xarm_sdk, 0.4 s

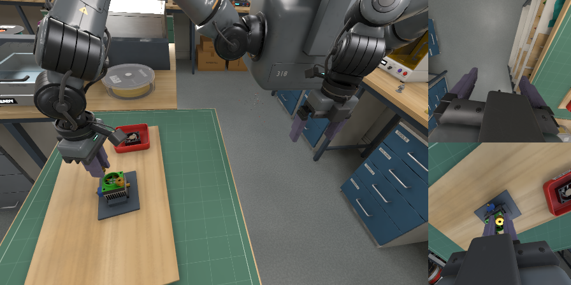R 322 -603 107, 0 0 -100, -98 21 0, 19. L 315 -58 181, 0 0 -100, 0 -100 0, 94. Base. Camera 665 -399 520, -70 15 -70, 15 99 7
right.set_servo_cartesian([321.8, -603.2, 107.4, 179.8, -0.1, -102.1])
right.set_gripper_position(171)
left.set_servo_cartesian([315.3, -58.2, 181.2, -180.0, 0.0, 0.0])
left.set_gripper_position(850)
base.move(0.0, 0.0, 0.0)

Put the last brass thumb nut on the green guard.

right.set_servo_cartesian([322.4, -603.8, 98.6, 180.1, -0.1, -108.8])
right.set_gripper_position(0)
